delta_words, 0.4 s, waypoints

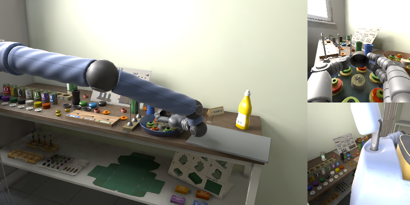R 68 493 1282, -59 7 81, 81 0 59, 42, tips 0 -32 177, 15 32 178, -15 33 178. Base. Camera 577, 1 32 95, 100 -5 0

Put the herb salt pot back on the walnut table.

R left 4 up 1 away 6 tipnear 13 tipright 10 close 14t500504499i500497499m500498499 B500500500
